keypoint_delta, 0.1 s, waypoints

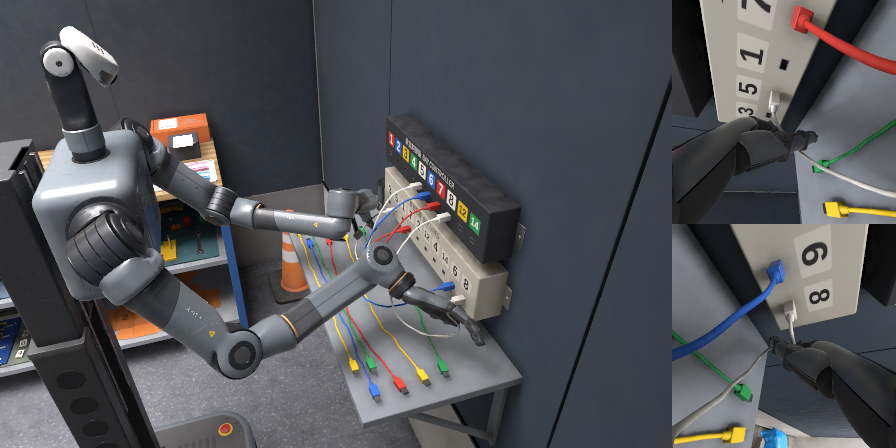R 194 791 728, 13 79 -60, 98 -18 -2, 18, tips 71 87 86, 30 118 115, 6 125 122, -19 118 117. L 42 788 1243, -22 78 59, -82 18 -54, 28, tips 74 -56 107, 30 -113 120, 6 -87 126, -17 -93 122. Base. Camera 870, -2 55 84, 100 4 0

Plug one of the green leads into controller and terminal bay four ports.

R499499499506500502497502503t500500500i500500500m500500500r500500500 L500501501466508476533494521t447568515i500508504m500544454r503553448 B500500501
